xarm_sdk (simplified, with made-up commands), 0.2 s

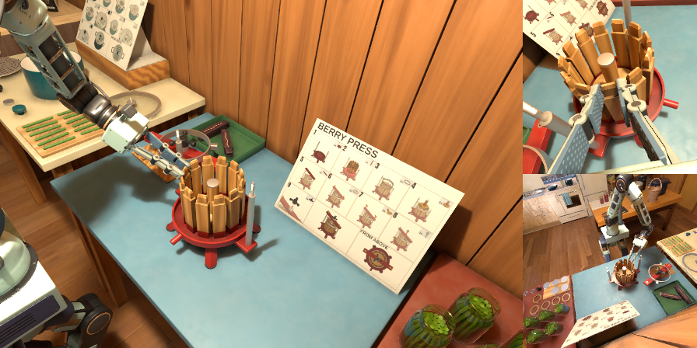R 451 8 208, 41 -71 -57, -87 -50 0, 22. Base. Camera 79 -570 787, 58 48 -66, 68 -73 7
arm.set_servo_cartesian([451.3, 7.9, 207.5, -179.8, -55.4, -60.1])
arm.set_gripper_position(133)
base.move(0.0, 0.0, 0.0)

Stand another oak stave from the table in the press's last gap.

arm.set_servo_cartesian([451.3, 7.9, 204.5, -180.1, -54.9, -59.9])
arm.set_gripper_position(226)
